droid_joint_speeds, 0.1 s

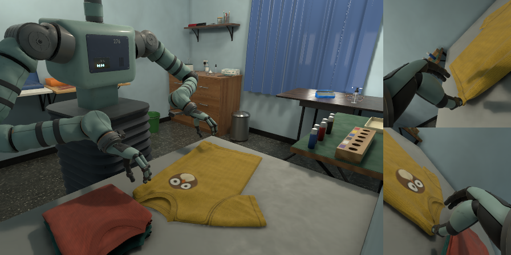R joints 7 44 -37 125 6 -72 82, 423 -213 57, 36 0 -93, 93 0 36, 50, tips 13 8 104, 18 71 105, 3 71 105. L joints 27 53 -62 125 9 -85 109, 423 179 57, 35 0 -94, -94 0 -35, 50, tips 13 -8 104, 18 -71 105, 4 -71 105. Torso joints 279. Base. Camera 827 -577 398, -50 79 -34, 84 54 0

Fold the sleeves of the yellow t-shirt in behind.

[0.01, 0.02, 0.02, 0.02, 0.14, -0.04, -0.02, 0.38, 0.000, 0.000, 0.000, 0.000, 0.000, 0.000, 0.000, 0.000, 0.000, -0.01, -0.01, 0.01, 0.03, 0.01, -0.04, -0.01, 0.37, 0.000, 0.000, 0.000, 0.000, 0.000, 0.000, 0.000, 0.000, 0.000, 0.000, 0.000, 0.000, 0.00]
